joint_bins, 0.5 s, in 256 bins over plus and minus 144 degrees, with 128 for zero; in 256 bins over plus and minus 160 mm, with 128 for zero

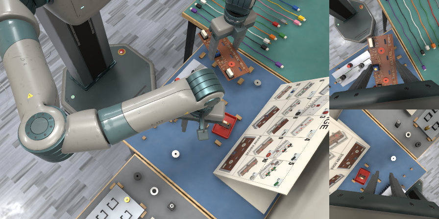R joints 93 29 -87 91 93 -94 -60, 649 -135 117, 0 0 -100, -84 -54 0, 38. L joints 89 36 -80 111 92 -99 51, 559 152 116, 0 0 -100, 41 91 0, 83. Torso joints 615. Base. Camera 767 -409 920, -25 31 -92, 76 65 0

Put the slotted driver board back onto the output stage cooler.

128 128 128 128 128 128 128 75 129 123 127 128 128 128 118 145 129 128 128 128
